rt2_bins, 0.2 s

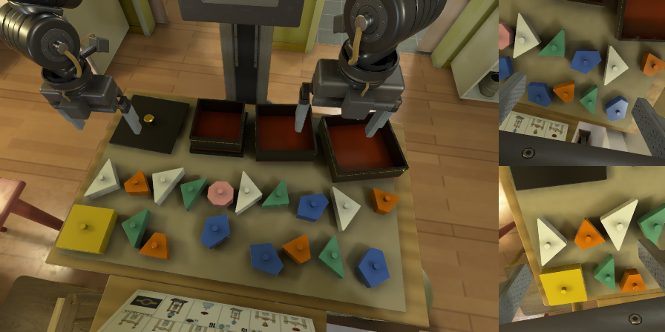R 573 -229 231, 0 0 -100, 0 100 0, 110. L 597 210 314, 0 0 -100, 0 100 0, 110. Base. Camera 884 85 696, -46 -3 -89, -8 100 1

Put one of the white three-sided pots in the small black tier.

0 129 128 122 128 128 128 0 128 128 123 128 128 128 0 128 128 128
